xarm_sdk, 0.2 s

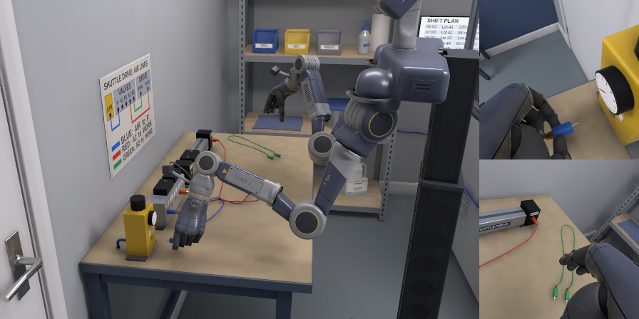R 460 -240 228, 15 15 -98, 71 -71 0, 96, tips 15 -12 123, 21 106 124, 4 106 125, -13 107 122, -28 104 102. L 541 397 30, 36 -8 -93, 26 -95 18, 0, tips 18 -36 105, 18 -57 107, 6 -45 62, -10 -42 56, -22 -42 51. Base. Camera 0 1348 725, 33 -87 -38, -94 -35 0
right.set_servo_cartesian([460.5, -239.7, 227.6, 179.9, -12.0, 45.0])
right.set_gripper_position(850)
right.move_thumb(15.0, -12.0, 123.1)
right.move_index(21.1, 105.6, 124.2)
right.move_middle(4.0, 106.3, 125.3)
right.move_ring(-12.5, 106.7, 121.6)
right.move_little(-28.1, 104.4, 102.2)
left.set_servo_cartesian([540.6, 397.1, 30.2, 169.3, -18.8, 18.6])
left.set_gripper_position(0)
left.move_thumb(18.0, -36.4, 104.9)
left.move_index(18.5, -57.5, 107.3)
left.move_middle(6.3, -45.0, 62.2)
left.move_ring(-10.5, -42.2, 55.8)
left.move_little(-22.2, -42.2, 50.8)
base.move(0.0, 0.0, 0.0)

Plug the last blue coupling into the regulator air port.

right.set_servo_cartesian([460.4, -239.7, 227.5, 179.9, -11.9, 45.0])
left.set_servo_cartesian([561.8, 401.3, 30.1, 169.2, -19.3, 19.1])
left.set_gripper_position(1)
left.move_thumb(21.9, -61.1, 87.6)
left.move_index(24.8, -33.0, 88.5)
left.move_middle(6.3, -45.0, 62.1)
left.move_ring(-10.7, -42.4, 55.7)
left.move_little(-21.8, -42.2, 50.7)
